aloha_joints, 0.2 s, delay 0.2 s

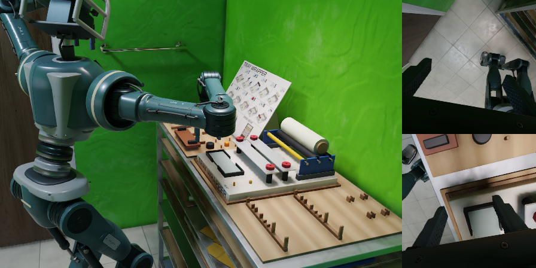R joints 86 74 -80 123 -88 96 -11, 365 -309 95, 0 0 -100, 86 -50 0, 70. L joints 2 134 10 95 135 -96 10, 356 412 327, 0 0 -100, 0 -100 0, 110. Torso joints 360. Base. Camera -660 -1153 640, 70 60 -37, 66 -75 3
[0.038, 2.331, 0.170, 1.657, 2.351, -1.670, 0.181, 1.00, 1.506, 1.290, -1.400, 2.147, -1.529, 1.674, -0.187, 0.64, 0.360, 0.000, 0.000, 0.000]

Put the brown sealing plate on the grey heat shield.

[0.037, 2.331, 0.171, 1.656, 2.351, -1.671, 0.180, 1.00, 1.511, 0.971, -1.408, 2.056, -1.550, 1.686, 0.038, 0.64, 0.360, 0.000, 0.000, 0.000]
